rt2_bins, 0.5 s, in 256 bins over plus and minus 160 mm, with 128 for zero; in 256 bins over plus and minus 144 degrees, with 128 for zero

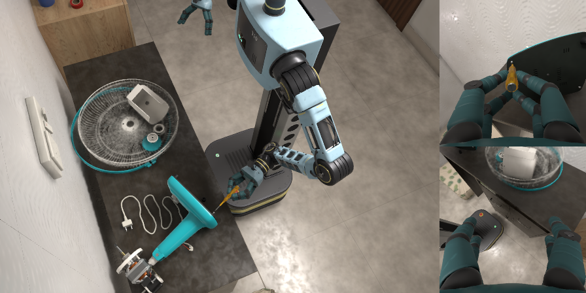R 159 -389 994, 49 41 -77, 63 -77 -1, 112, tips 19 -66 131, 19 66 131, -19 66 131, -19 -66 131. L 300 345 911, 92 37 -15, 34 -91 -23, 7, tips 18 10 131, 19 -12 131, -19 -5 130, -19 5 130. Camera 596 772 2234, -22 -42 -88, -92 39 4

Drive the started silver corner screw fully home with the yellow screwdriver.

0 128 128 128 128 128 128 0 128 128 128 128 128 128 128 128 128 128 128 128 131 120 132 83 115 141 255 128 133 132 128 121 134 128 121 135 128 135 135
